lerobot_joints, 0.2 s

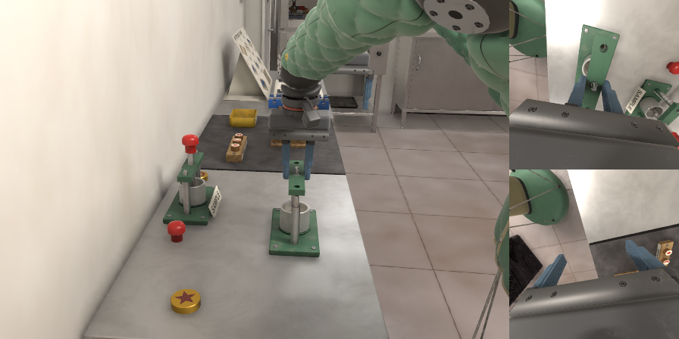R joints 130 41 -106 124 -59 84 -29, 555 -88 211, 0 0 -100, 96 28 0, 110. L joints -34 137 45 127 121 -69 -11, 579 191 137, 0 0 -100, 96 28 0, 30. Torso joints 485. Camera 360 1013 491, 32 -87 -38, -94 -35 1
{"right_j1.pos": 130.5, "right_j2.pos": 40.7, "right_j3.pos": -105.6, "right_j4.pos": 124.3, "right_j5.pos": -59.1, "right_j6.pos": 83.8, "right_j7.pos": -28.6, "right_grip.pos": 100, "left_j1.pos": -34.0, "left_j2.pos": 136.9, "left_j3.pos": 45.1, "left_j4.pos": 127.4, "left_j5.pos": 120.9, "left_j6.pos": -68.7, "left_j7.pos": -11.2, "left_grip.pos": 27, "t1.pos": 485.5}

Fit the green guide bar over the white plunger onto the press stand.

{"right_j1.pos": 130.5, "right_j2.pos": 40.7, "right_j3.pos": -105.5, "right_j4.pos": 124.2, "right_j5.pos": -59.0, "right_j6.pos": 83.8, "right_j7.pos": -28.7, "right_grip.pos": 100, "left_j1.pos": -35.4, "left_j2.pos": 136.4, "left_j3.pos": 45.7, "left_j4.pos": 127.8, "left_j5.pos": 119.4, "left_j6.pos": -68.6, "left_j7.pos": -10.2, "left_grip.pos": 18, "t1.pos": 484.5}
